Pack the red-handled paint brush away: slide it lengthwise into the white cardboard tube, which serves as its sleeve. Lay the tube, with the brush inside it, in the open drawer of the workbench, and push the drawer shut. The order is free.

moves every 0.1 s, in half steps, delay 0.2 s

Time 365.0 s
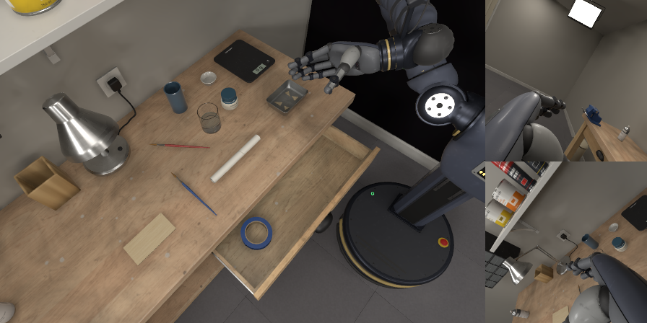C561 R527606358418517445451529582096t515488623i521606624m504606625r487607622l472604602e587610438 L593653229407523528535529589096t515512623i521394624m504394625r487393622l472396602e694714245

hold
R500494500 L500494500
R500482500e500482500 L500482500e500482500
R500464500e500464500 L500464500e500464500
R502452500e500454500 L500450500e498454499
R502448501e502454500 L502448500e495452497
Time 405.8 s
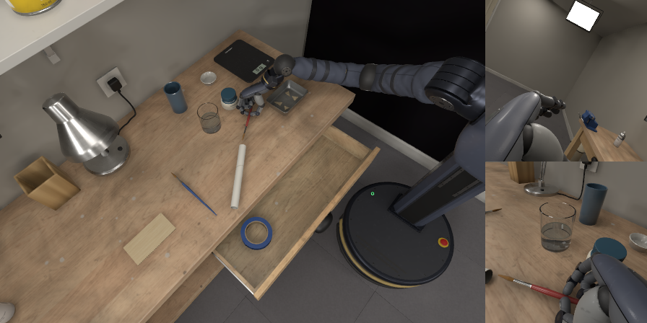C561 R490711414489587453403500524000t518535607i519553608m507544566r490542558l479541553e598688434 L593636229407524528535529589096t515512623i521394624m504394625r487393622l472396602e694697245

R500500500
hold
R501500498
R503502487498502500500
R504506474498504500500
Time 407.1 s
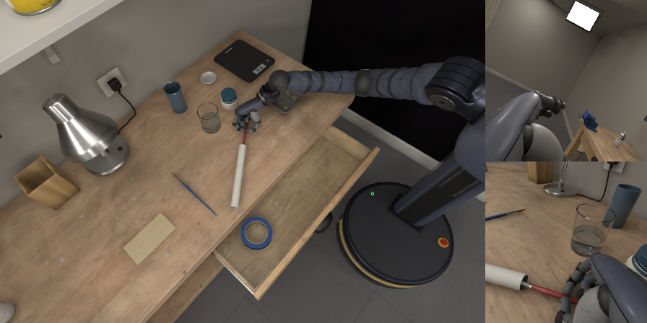C561 R486713396492587452402500518000t518535607i519553608m507544566r490542558l479541553e592690430 L593635229407524528535529589096t515512623i521394624m504394625r487393622l472396602e694697245

R494504460
R498502476t500502499i500498499r500500501l500500501
R499502488t500501500i500499500r500500501
Rt500499500i500501500r500500499l500500499
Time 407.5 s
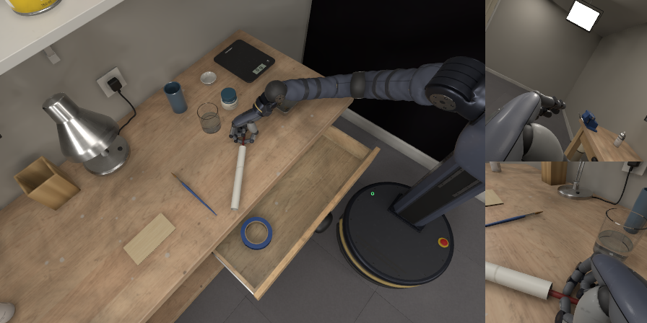C561 R484714385494587451401500514000t518535607i519553608m507544566r490542559l479541553e587689428 L593635229407524528535529589096t515512623i521394624m504394625r487393622l472396602e694697245

Rt500497500i500502500r500500499l500500499
Rt500496500i499504500
Rt500495500i499505500
Ri499508500m500499503r500499503l501499502
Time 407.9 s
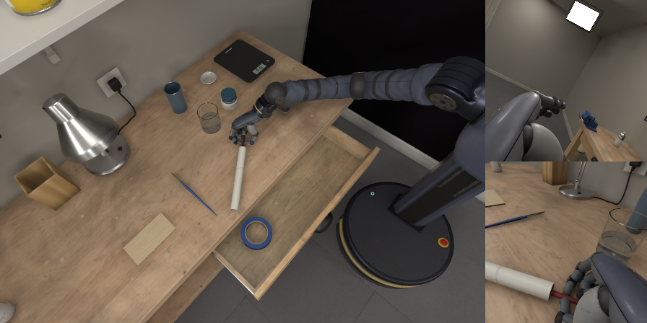C561 R484714385494587451401501514001t518533606i519555608m507544567r490542558l478541553e587690427 L593635229407524528535529589096t515512623i521394624m504394625r487393622l472396602e694697245

Rt500499500m500498504r500499505l501498503
Rt500501500m500499504r500500504l501498503
Rm500501504r500501503l501499503
R500498502m500501504r500500502l500500502
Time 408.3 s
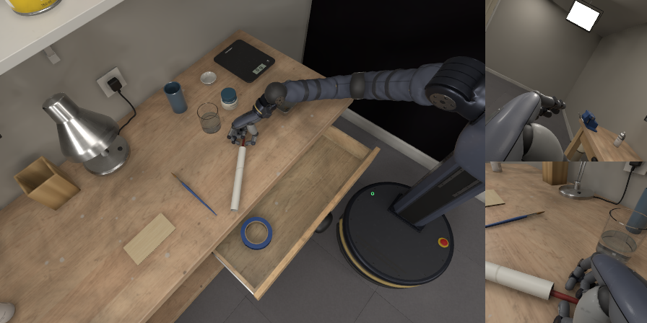C561 R484714385494587451401501514008t518530606i518563608m507543570r490541562l479539556e587690427 L593635229407524528535529589096t515512623i521394624m504394625r487393622l472396602e694697245

R502488510502498500500r500500502l500500502
R504478522504496501500
R507480544505498503500r500499501l500500502
R511490561503504503500t500504500i501495499r500499501
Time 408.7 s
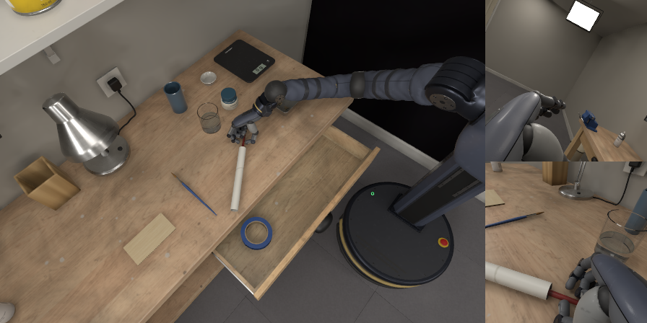C561 R485712387494588453401500513008t518531606i518563608m507543574r490541565l479539558e587688429 L593635229407524528535529589096t515512623i521394624m504394625r487393622l472396602e694697245

R514498579501510506500t500505500
R514500587500512508500i501495500
R514500585502512508500i500495500
R514500577501510506500t500501500i500495500
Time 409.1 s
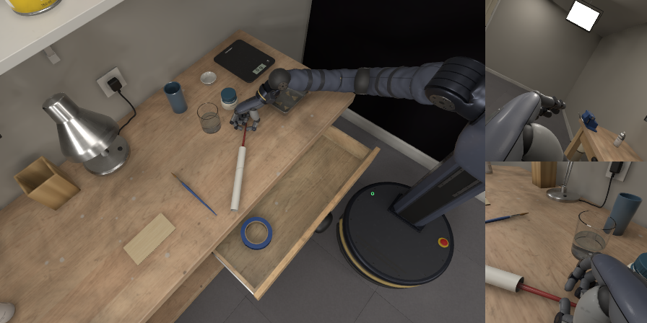C561 R487711400489588454402497517002t518535606i519559608m507543574r490540566l479539560e592688431 L593635229407524528535529589096t515512623i521394624m504394625r487393622l472396602e694697245

R510500562501508504500t500501500i500495500
R508500546501506504500t500502500i501495500
R505500526t500503500
Rt500503500
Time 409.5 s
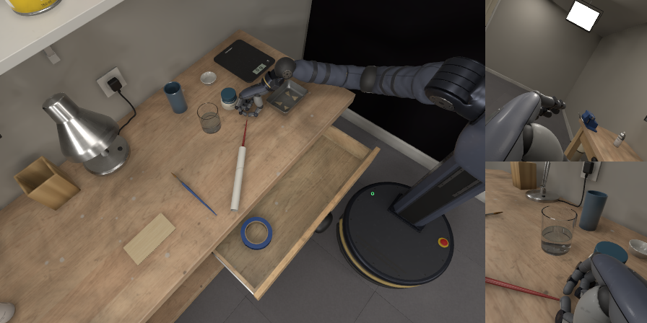C561 R488711415482588456403492524000t518536606i519554608m507543574r490540566l479539560e598689433 L593635229407524528535529589096t515512623i521394624m504394625r487393622l472396602e694697245

R500500500t500504500
Rt500505500
R500502498t500501499i500498499
R499516494500498498500t500502498i500497498m500500498r500500498l500501498
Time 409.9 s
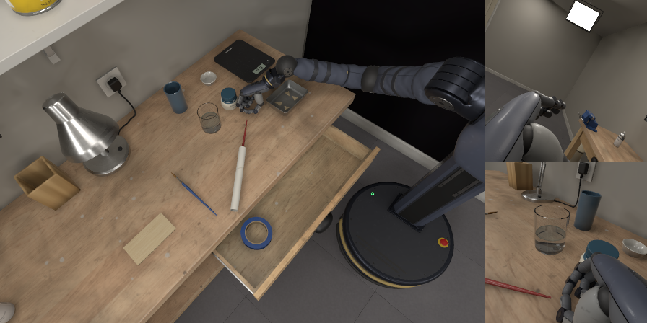C561 R489711417481588456403492524000t517540607i519552608m507544574r490540566l479539560e600689434 L593635229407524528535529589096t515512623i521394624m504394625r487393622l472396602e694697245

R497528486499494496500m500500497r500500497l501500497
R494520467500492498500m500500497l501500497
R492508446500494500500m500500497r500501498l500501498
R491502424500492500500t501503499i501496498m500500497r500501498
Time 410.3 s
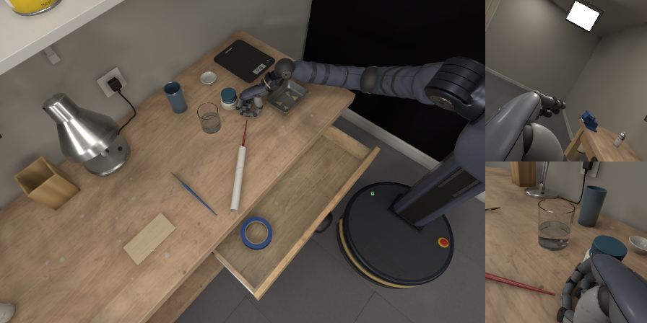C561 R488715414484588455402493521000t517540606i519551608m507544572r490540563l479539557e598690433 L593635229407524528535529589096t515512623i521394624m504394625r487393622l472396602e694697245

R487502410500490498500t501505498i501494497m500500497r500501498l500501498
R485500401500488500500t501506497i501494496m500500497r500500497l500501498e469500485
R487500400500488500500m500500497l501501498
R487500402m500500497r499500497l500501498
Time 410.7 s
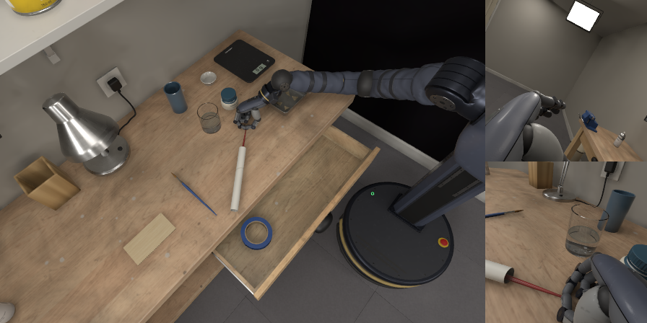C561 R486715399487588454401493515000t517540606i519551608m507544568r490541561l479540555e595691430 L593635229407524528535529589096t515512623i521394624m504394625r487393622l472396602e694697245

R488500406m500500497l500501498
R489500418r500501498l500500498
R492500436m500501498r500501498l500500498
R495500458t501505498i501495497
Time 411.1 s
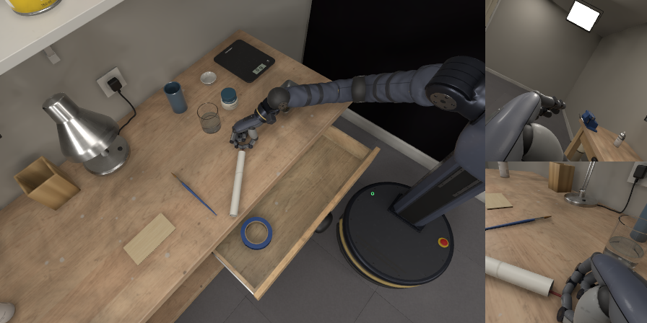C561 R484715377489588454401493511000t517540606i519551608m507544564r490541558l478542552e587692424 L593636229407524528535529589096t515512623i521394624m504394625r487393622l472396602e694697245

R498498478r500501499
R500488500r500502499
R503476518t501506497i501494496
R504462522
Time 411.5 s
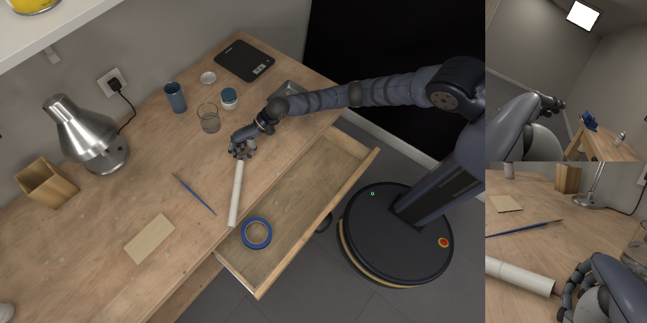C561 R483714371489588454401493511000t517540606i519551608m507545563r490542556l478542551e585693421 L593635229407524528535529589096t515512623i521394624m504394625r487393622l472396602e694697245

R503456518
R500468508
Rt501504498i501496497m500501498r499500499l500501499
Rt501502499i501498499m499500500r500499501l501500501
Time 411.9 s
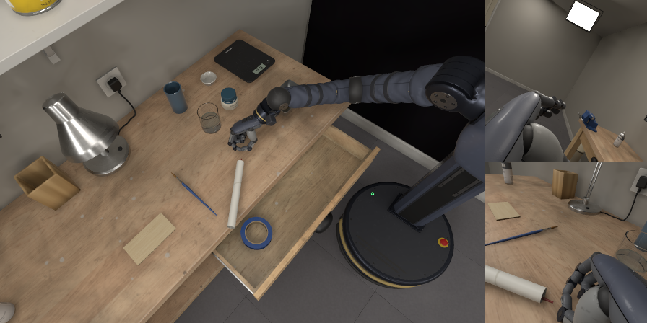C561 R484707375489588454401493511000t517540606i519551608m507545563r490543556l478542551e585691424 L593635229407523528535529589096t515512623i521394624m504394625r487393622l472396602e694697245

Rm499499503r500499503l501499502
Rt500501499m500499504r500499504l501499503
Rm500499504r500499503l500499503
hold
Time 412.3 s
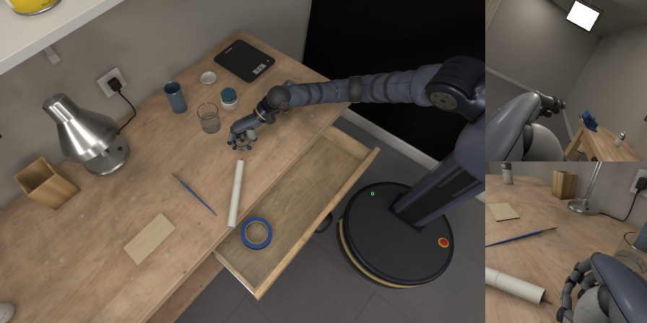C561 R484706375489588454401493511000t518540606i520551608m506544565r490542558l479541552e584690424 L593635229407524528535529589096t515512623i521394624m504394625r487393622l472396602e694697245

R502504500
R502518500m500500501r500500501
R502532500
R501540498
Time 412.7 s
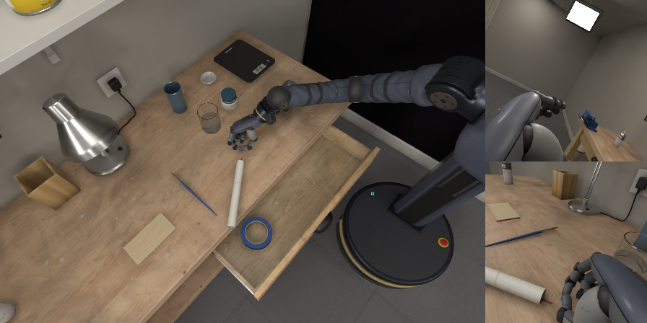C561 R484707375489588454401493511000t517539606i520551608m506544567r490542560l478540554e584691424 L593635229407524528535529589096t515512623i521394624m504394625r487393622l472396602e694697245

R501536489
R497522472
R493508456
R494500452
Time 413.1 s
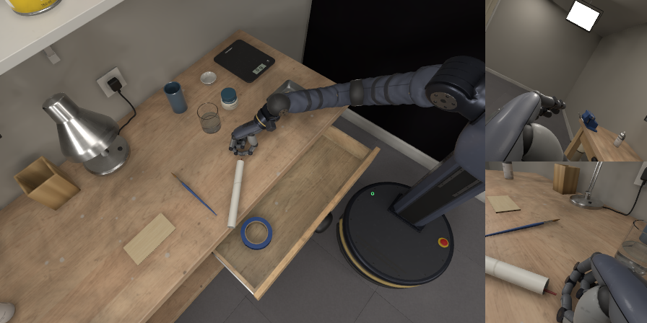C561 R484714373489588454401494511000t517539606i520551608m506544568r490542560l478540554e586693423 L593635229407524528535529589096t515512623i521394624m504394625r487393622l472396602e694697245

R495500458
R496500470i500499499
R498496486
R500486508
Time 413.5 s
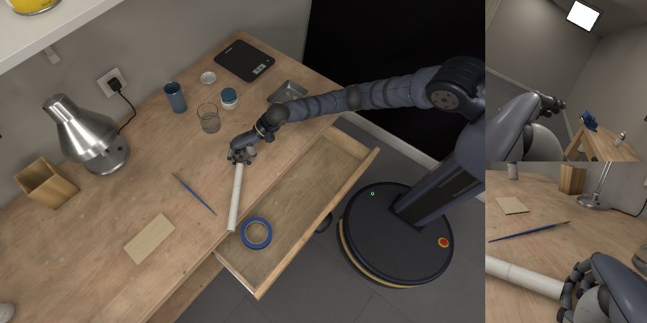C561 R482715363489588454401493511000t517539606i520551608m506544568r490542560l478540554e583695417 L593636229407524528535529589096t515512623i521394624m504394625r487393622l472396602e694697245

R502472522
R504460522
R503458514
R501474506
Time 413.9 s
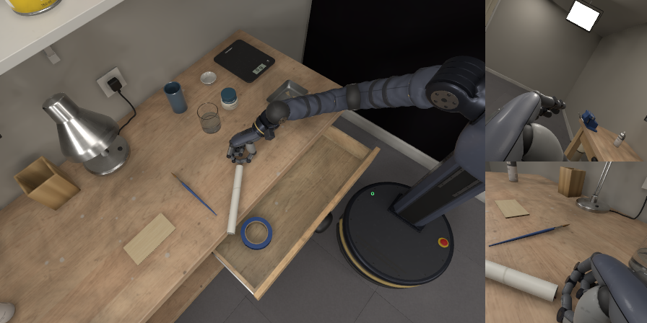C561 R483711366489588454401493511000t517539606i520551608m506544568r490542560l478540554e582694419 L593635229407524528535529589096t515512623i521394624m504394625r487393622l472396602e694697245

hold
R500500500
hold
Ri500499500
Rt500496506i498506508m500500501
Rt500480516i496526517m500500503r500499501l501500501
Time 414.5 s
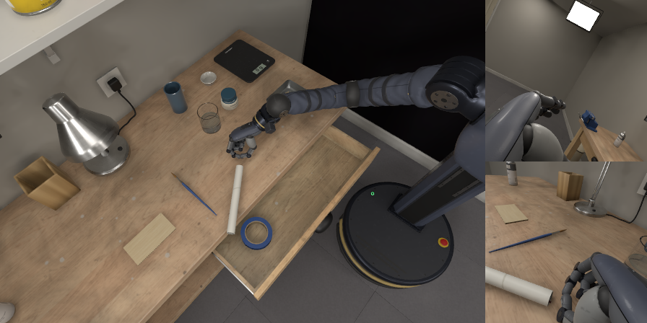C561 R483706367489588454401493511000t517539606i520551608m506544568r490542560l478540554e582692420 L593635229407524528535529589096t515512623i521394624m504394625r487393622l472396602e694697245

Rt498461518i496545516m500500505r500499503l501500502
Rt497460511i498542507m500500505r500499505l500500503
Rt500469502
Rt500484498i500511497l500500502
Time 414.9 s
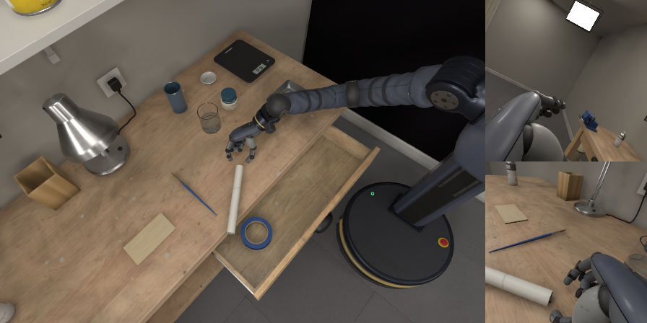C561 R483706367489588454401493511039t516511624i515588627m506544572r490541562l479540556e582692420 L593635229407524528535529589096t515512623i521394624m504394625r487393622l472396602e694697245

Rt500493498r500500501
Ri500503499
Rl500499501
hold
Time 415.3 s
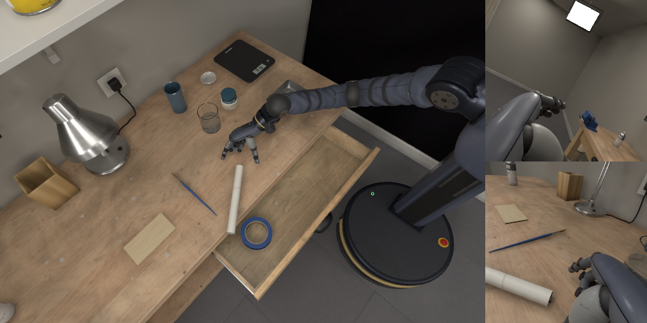C561 R483706367489588454401493511071t516489623i515605624m506544574r490540566l478540558e582692420 L593635229407524528535529589096t515512623i521394624m504394625r487393622l472396602e694697245

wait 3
R498486492t500512502i500488502
R497472482t500518502i500482502
R496468462498500500500e476490494
R494474444496500501500t500511500i500489500
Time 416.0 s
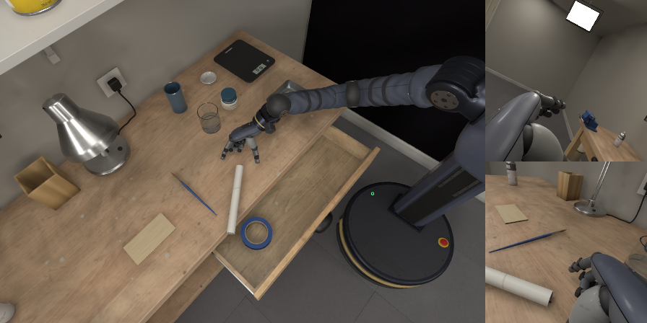C561 R483704366489588454401493511062t515494624i515598625m506544574r490540566l478539559e580691420 L593635229407524528535529589096t515512623i521394624m504394625r487393622l472396602e694697245

R491478424494500501500t500511500i500489500
R490480412492498500500t500513500i500489500
R489484410492498500500t500501500i500499500
R491488418492500502500t500505499i500495499m500500499r500500499l501500499
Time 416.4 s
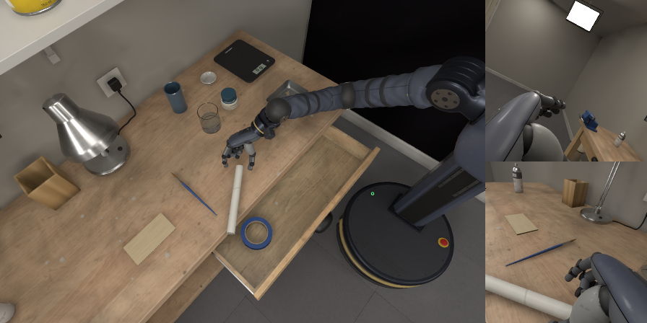C561 R482700355488587451401493512039t515509625i515583626m506544574r490540566l478539559e575690416 L593635229407524528535529589096t515512623i521394624m504394625r487393622l472396602e694697245

R494504437494500501500t500502500i500496500m500500501r500500501l501500500
R495520458
R498524476t500501500i500499500m500500501r500500501l500500501
R499516488t500506499i500494499m500500499r500500499l500500499
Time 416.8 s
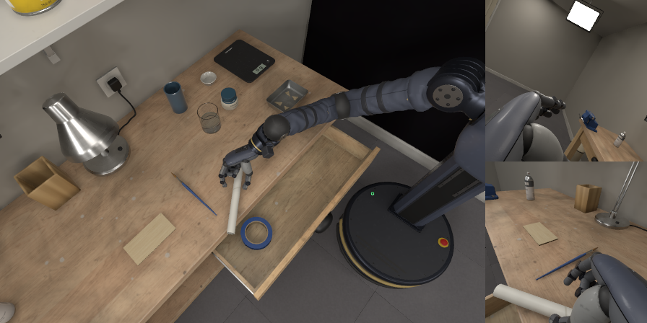C561 R480698338488584447401493511028t515516624i515576625m506544574r490540566l479539559e569691407 L593636229407524528535529589096t515512623i521394624m504394625r487393622l472396602e694697245

R500508494t500502500i500498500r500500499l500500501
Ri500501500m499500500
Rm500500501l500500501
hold
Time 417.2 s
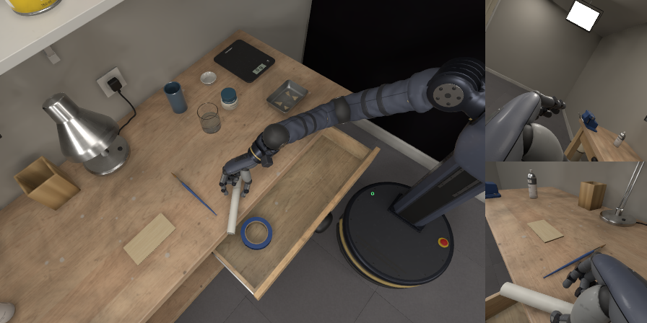C561 R479701334489584447401493511023t515520624i516572625m506544574r490540566l479539559e569693404 L593635229407524528535529589096t515512623i521394624m504394625r487393622l472396602e694697245

Rt500501500i499500500
R500512500t500506499i500495499m500500499l500500499
R500524500t500502500i500498500m500500499l501500500
R500530500t500505500i500497500l500500499
R500528500t500499500i500501500m500500501l500500501
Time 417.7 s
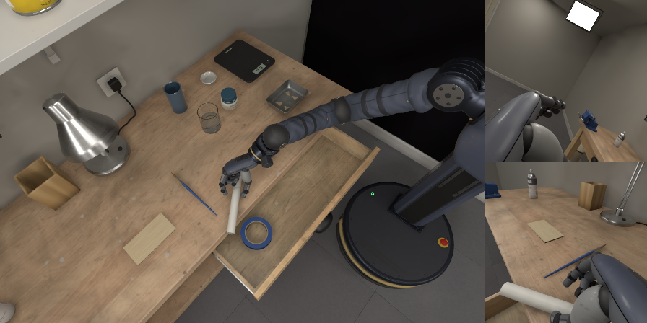C561 R479703334488584447401493511021t515522624i515572625m506543574r490540566l479539559e570694404 L593635229407524528535529589096t515512623i521394624m504394625r487393622l472396602e694697245

R500522500i500501500l500499500
R500514500t500503500i500497500l501500500
R500508500
Rt500504500
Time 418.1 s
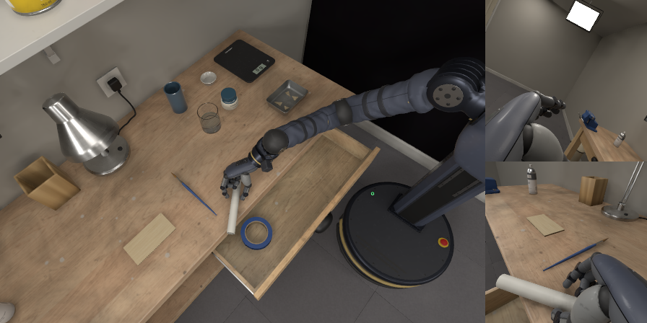C561 R479708334489584447401493511020t515523624i515572625m506543574r490540566l479539560e571695403 L593635229407524528535529589096t515512623i521394624m504394625r487393622l472396602e694697245

R500502500t500504500i500496500
Rt500504500
Rt500504500i500496500
Rt500504500i500496500
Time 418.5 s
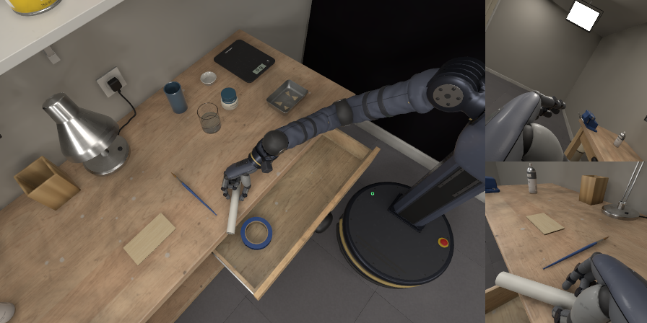C561 R479709334488584447401493511014t515527624i516568625m506543575r490540566l479539559e571696403 L593635229407524528535529589096t515512623i521394624m504394625r487393622l472396602e694697245

Rt500502499i500497499m500500499
R500496500t500506498i501494498m500500497r500500498l500500498
R500486500t500511497i501490497r500500497
R500474500m500500497r500500497l500500497
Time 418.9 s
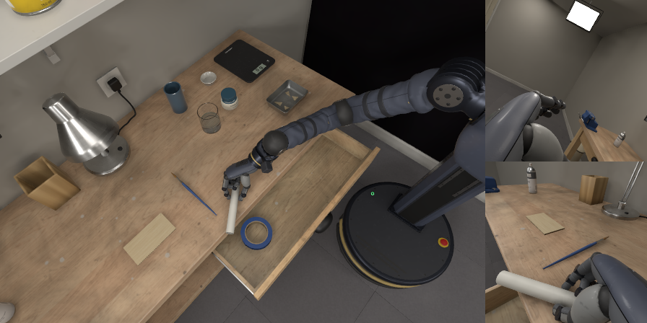C561 R479709334488584447401493511010t516529624i515566625m506543574r490540566l479539559e571695403 L593635229407524528535529589096t515512623i521394624m504394625r487393622l472396602e694697245

R500466500m500500497r500500497
R502464500t501510497i501490497m500500497r500500497l501500498
R502476500m500500497r500500497l501501498
R500490500m500500497r500500497l500501498
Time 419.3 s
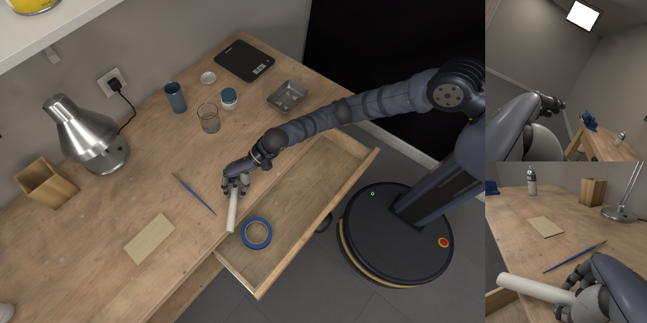C561 R479704334488584447401493511008t515531624i515565625m506544570r490540562l479539556e569694403 L593635229407524528535529589096t515512623i521394624m504394625r487393622l472396602e694697245

hold
Rm500500497r500501497l500500498
R502500500
R512500499498506499500m500500497l500501498
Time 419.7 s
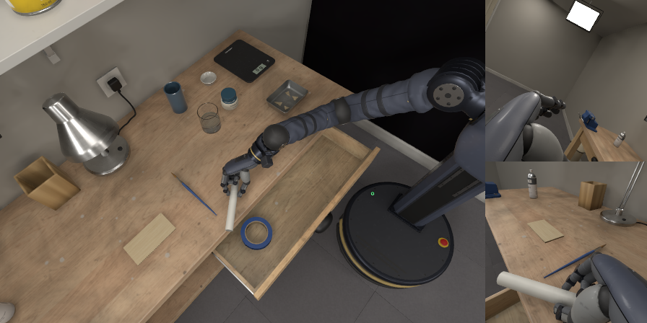C561 R479702334488584447401493511008t515531624i515565625m507544566r491540558l479540553e569693403 L593635229407524528535529589096t515512623i521394624m504394625r487393622l472396602e694697245

R526500497497514497500
R543500497496524493500m500501498r499501499
R555500496496530491500
R569500495495534489500e531528484
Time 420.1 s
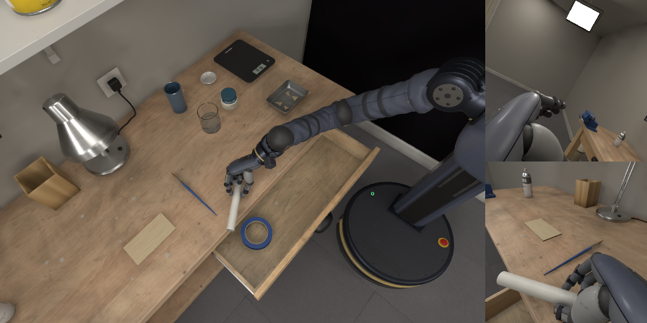C561 R483702334486583446402495518008t515531624i515565625m507544563r491541557l478541552e571695403 L593635229407524528535529589096t515512623i521394624m504394625r487393622l472396602e694697245

R581500494495536489500r500502499l500501499
R595502492495536489500
R605504492495536489500
R610514495497536488500
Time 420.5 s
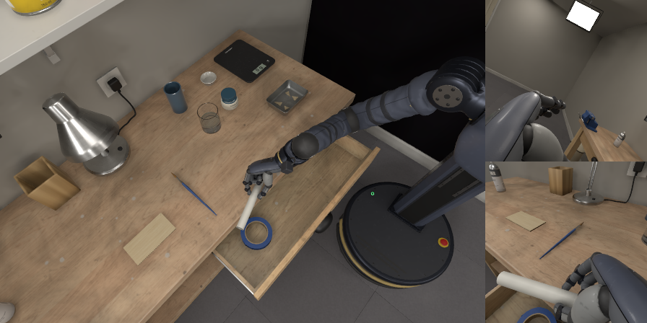C561 R501702333478582448411505545009t515531624i515565625m507545562r490543555l478542551e580704398 L593635229407524528535529589096t515512623i521394624m504394625r487393622l472396602e694697245

R608528501497532488500e562532486
R587558517498524490500e578524515
R564584531499516494500e590518539
R549598539499510496500e595510550
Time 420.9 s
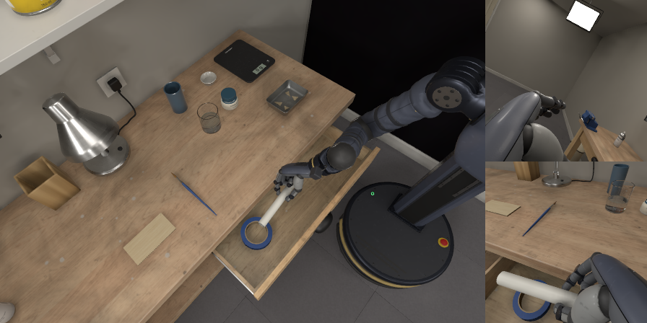C561 R522708334472583451424512564009t515531624i515565625m507545562r490543555l478542551e594710396 L593636229407523528535529589096t515512623i521394624m504394625r487393622l472396602e694697245

R541600539499506496500e591500549
R534600535500504498500e583494543
R528600530e571490534
R522588523e553492523
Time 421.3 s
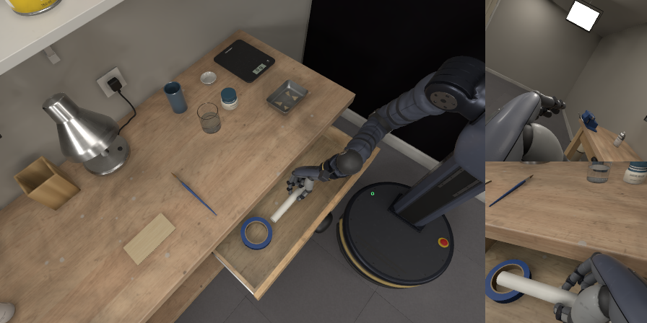C561 R530729342471583452428514568009t515531624i515565625m507545562r490543555l478542551e613711406 L593635229407524528535529589096t515512623i521394624m504394625r487393622l472396602e694697245

R517570516e535494516
R511546510e520496507
R505528505e511498503
R502512501e504498501
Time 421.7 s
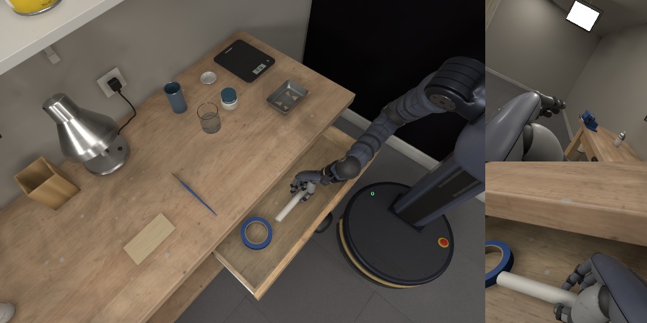C561 R534744346471583452428514568009t515531624i515565625m507545562r490543555l478542551e622709410 L593635229407524528535529589096t515512623i521394624m504394625r487393622l472396602e694697245

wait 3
R500500500
R500502500
R500504500
R500506500
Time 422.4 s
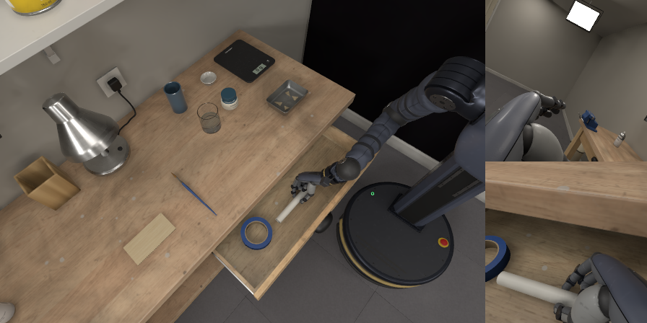C561 R534746346471583452428514568009t515531624i515565625m507545562r490543555l478542551e623709410 L593636229407524528535529589096t515512623i521394624m504394625r487393622l472396602e694697245

R500508500
R500510500
R500510500
R500510500
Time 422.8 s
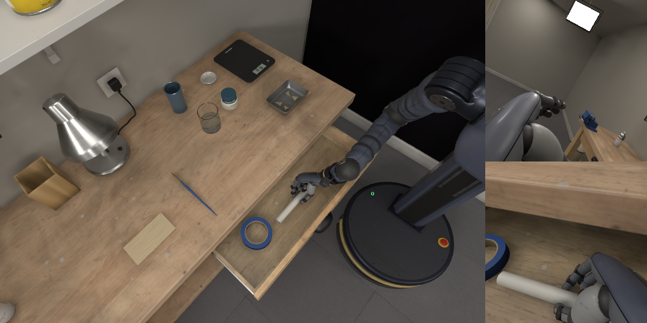C561 R534747346471583452428514568009t515531624i515565625m507545562r490543555l478542551e623709410 L593635229407524528535529589096t515512623i521394624m504394625r487393622l472396602e694697245

R500512500
R500512500
R500500500
hold
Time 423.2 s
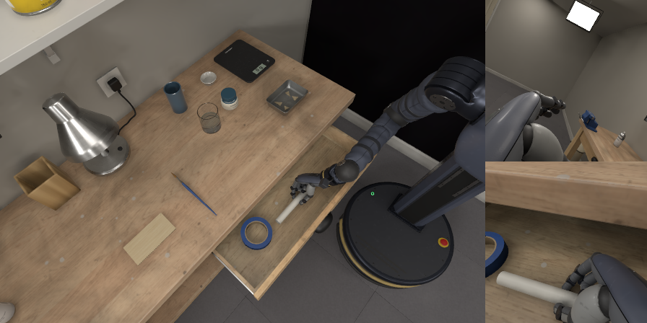C561 R534749346471583452428514568009t515531624i515564624m507545562r490543555l478542551e623709410 L593635229407523528535529589096t515512623i521394624m504394625r487393622l472396602e694697245

hold
hold
hold
hold
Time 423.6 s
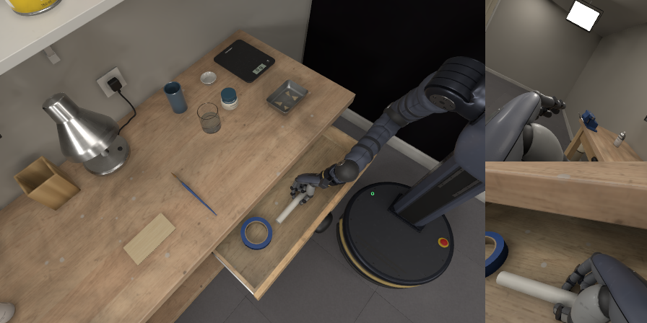C561 R534749346471583452428514568009t515531624i515564624m507545562r490543555l478542551e623709410 L593636229407524528535529589096t515512623i521394624m504394625r487393622l472396602e694697245

R500500500t501509498i501492499
R500498500t500504499i500496499
Rt500499500i500500499
R500498500t500498500i500501499
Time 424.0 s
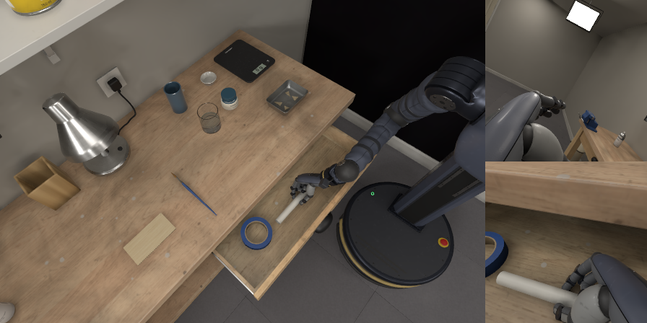C561 R534749346471583452428514568009t515531624i515565625m507545562r490543555l478542551e623709410 L593635229407524528535529589096t515512623i521394624m504394625r487393622l472396602e694697245

Rt500497500i500503500
Rt500497500i500504500
Rt500493500i500506501m500499504r500499502l500499501
Ri500504501m500499506r500498506l501497503
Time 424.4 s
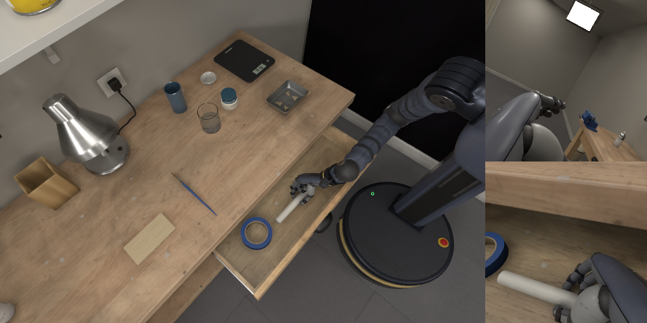C561 R534749346471583452428514568013t515528624i515567624m507545562r490543555l478542551e623709410 L593635229407524528535529589096t515512623i521394624m504394625r487393622l472396602e694697245

Rt500495500i500503501m500500507r500498504l500498504
R500498500m500500506r500498506l501498506 L500498500
R500490500m500500505r500499505e500490500 L500490500e500490500
R500474500m500500504l501500504e500474500 L500474500e500474500
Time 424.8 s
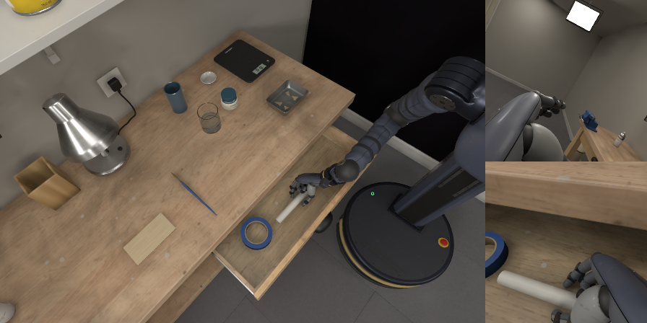C561 R534749346471583452428514568021t515522624i515572625m507544568r490541560l478540553e623709410 L593635229407524528535529589096t515512623i521394624m504394625r487393622l472396602e694697245

R500458500r500500502l500500502e500462500 L500458500e500460498
R500448500r500500502e498458500 L500448502e495454495
R500450500l500500501e498458500 L500450500e495454497
R500456500e500458500 L500456500e498456500
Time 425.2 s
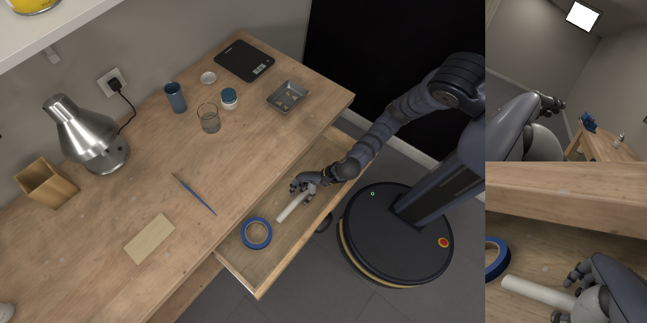C561 R534744346471583452428514568023t515521624i515573626m507544574r490540565l479539559e623705410 L593630229407523528535529589096t515512623i521394624m504394625r487393622l472396602e694692245

R500460500e501458498 L500460500e502458501
R500466500e502458500 L502466500e505462505
R500482500e500470500 L502482500e508476506
L500496500
